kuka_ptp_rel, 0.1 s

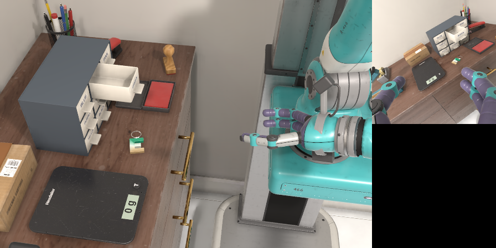R joints -14 5 137 -92 114 -139, 234 -146 280, -30 -90 -31, -86 39 -32, 75, tips 0 -46 122, 10 43 123, -10 43 123. Torso joints 535. Camera 734 -193 792, -69 -10 -72, -15 99 0

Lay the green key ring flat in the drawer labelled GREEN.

PTP_REL {A1 4.12, A2 -1.13, A3 -0.73, A4 2.47, A5 -2.99, A6 3.31}
GRIP(59.2)
SET_thumb({thumb_x 0.0, thumb_y 1.7, thumb_z -0.2})
SET_index({index_x 0.0, index_y -3.0, index_z -0.2})
SET_middle({middle_x 0.0, middle_y -3.0, middle_z -0.2})
